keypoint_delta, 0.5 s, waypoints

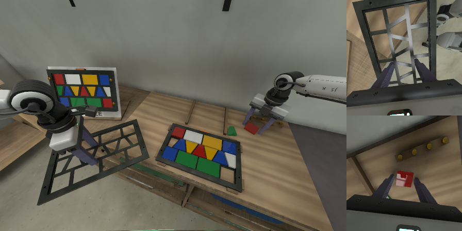R 409 468 373, 0 100 0, 66 0 -75, 70. L -303 412 205, 0 100 0, 43 0 -90, 71. Base. Head 0 46. Camera 500, 0 72 70, 100 0 0

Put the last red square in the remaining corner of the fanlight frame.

R500500500520500477480500522 L500499500494500513506500487 B500500500
